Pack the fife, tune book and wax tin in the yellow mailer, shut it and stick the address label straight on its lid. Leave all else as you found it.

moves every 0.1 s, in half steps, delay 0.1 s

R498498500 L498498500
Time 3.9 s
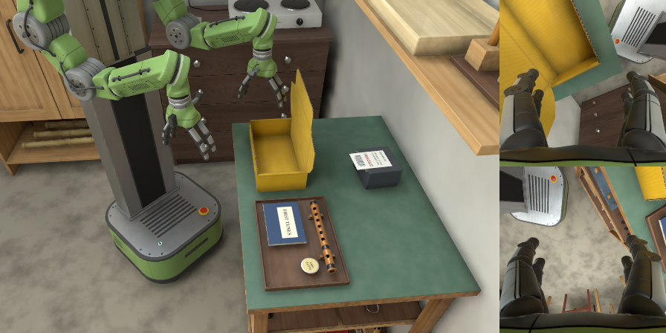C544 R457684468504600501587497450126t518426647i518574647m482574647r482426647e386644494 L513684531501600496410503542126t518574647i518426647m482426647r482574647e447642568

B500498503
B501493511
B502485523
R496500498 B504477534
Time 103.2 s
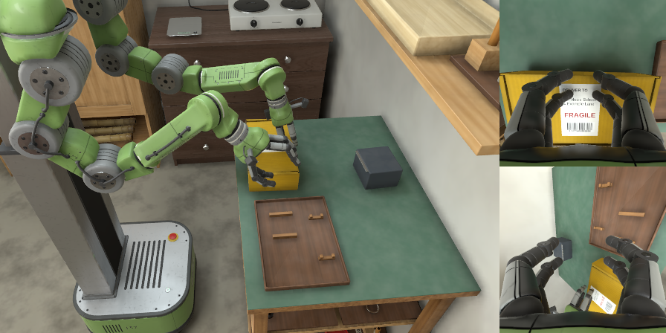C544 R523673430571571498430570485069t518457647i518542647m482543647r482457647e412667425 L535703497529596501504500400033t518525647i518475647m482473648r482527648e442651514

L476442535501496486500t500513500i500487500m500490499
L467442554503494478500i500492499m500498499r500503499
L459448568503494474500
L458450576502494470500m500501500
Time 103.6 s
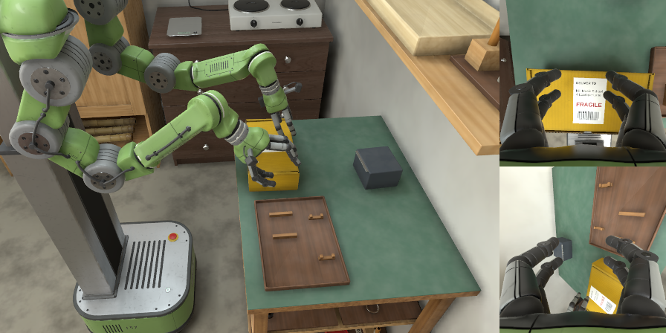C544 R523673430571571498430570485069t518457647i518542647m482543647r482457647e412667425 L531692504539592503506500400067t518542647i518459647m482456647r482544647e434652516

L458452578504494470500i500499500
L456450578504492470500
L458452574504492470500
L459456570503492472500
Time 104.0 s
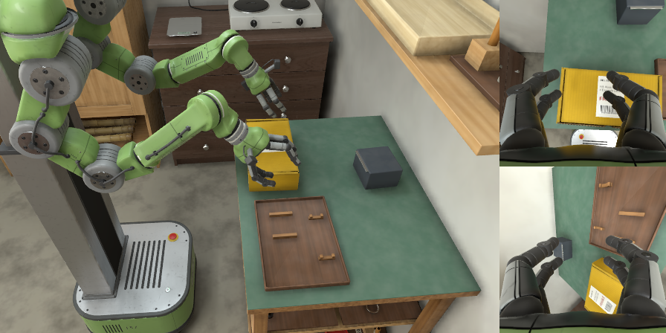C544 R523673430571571498430570485069t518457647i518542647m482543647r482457647e412667425 L523681520557582506511500401070t518543647i518457646m482457647r482543646e416657522

L469466556503494478500
L480478537503496486500
L491490518
L496496506
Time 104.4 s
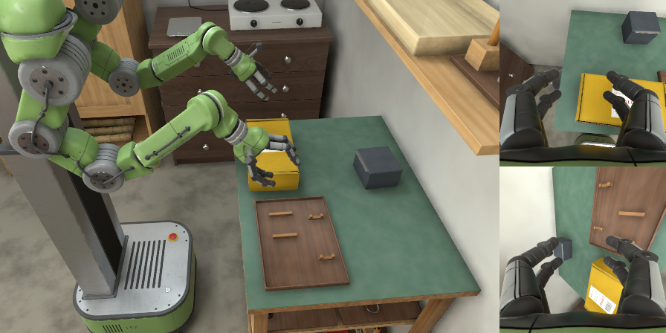C544 R523673430571570498430570485069t518457647i518542647m482543647r482457647e412667425 L517673532569571510515500401070t518543647i518457646m482457647r482543646e403660523

L498498500
hold
hold
hold
hold
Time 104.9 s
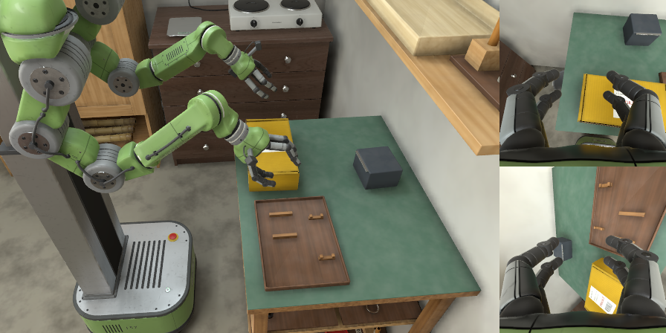C544 R523673430571571498430570485069t518457647i518542647m482543647r482457647e412667425 L517673532570571511515500401070t518543647i518457646m482457647r482543646e403660523

hold
L498498502
hold
L496498500500500498500
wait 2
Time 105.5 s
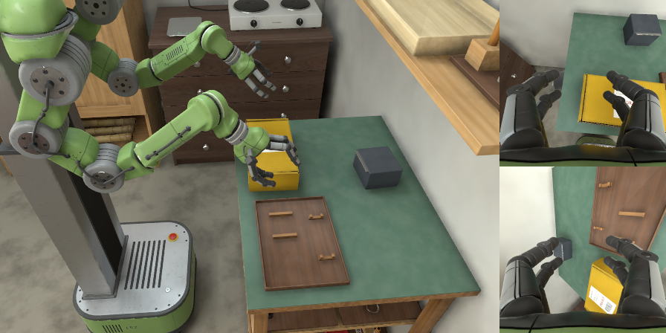C544 R523673430571571498430570485069t518457647i518542647m482543647r482457647e412667425 L517673533570571511515500401070t518543647i518457646m482457647r482543646e403660523

hold
hold
hold
hold
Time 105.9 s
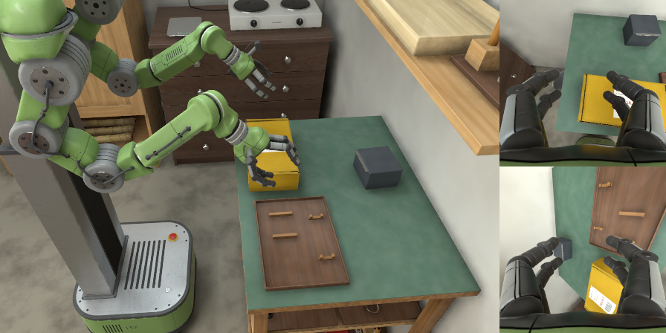C544 R523673430571571498430570485069t518457647i518542647m482543647r482457647e412667425 L517673533570570511515500401070t518543647i518457646m482457647r482543646e403660523

hold
hold
hold
hold
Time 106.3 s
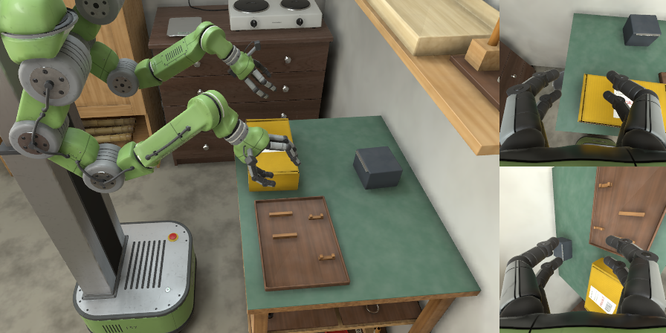C544 R523673430571571498430570485069t518457647i518542647m482543647r482457647e412667425 L517673533570570511515500401070t518543647i518457646m482457647r482543646e402660523

done
